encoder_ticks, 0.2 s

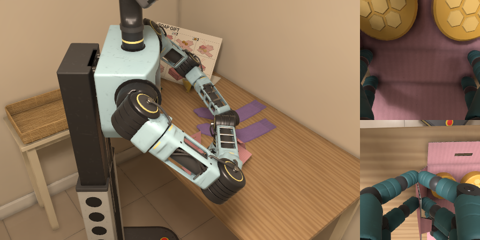R joints 54 20 -92 102 -125 82 140, 335 1 103, -2 3 -100, -57 82 3, 0, tips 19 -8 129, 19 5 128, -19 6 128, -19 -8 129. L joints 40 36 -81 93 48 -71 6, 382 138 14, 0 0 -100, -58 82 0, 110, tips 19 63 131, 19 -63 131, -19 -63 131, -19 63 131. Torso joints 822. Base. Camera 140 -906 1032, 4 79 -61, 100 -4 3
2665,2272,1001,3205,625,2982,3640,0,19,-8,129,19,5,128,-19,6,128,-19,-8,129,2499,2456,1124,3101,2589,1238,2118,110,19,63,131,19,-63,131,-19,-63,131,-19,63,131,822,0,0,2048

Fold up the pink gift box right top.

2659,2260,981,3172,599,2978,3640,0,19,-9,130,19,7,129,-19,6,130,-19,-7,129,2493,2455,1120,3091,2585,1249,2116,95,19,61,132,19,-57,132,-19,-60,132,-19,58,132,822,0,0,2048
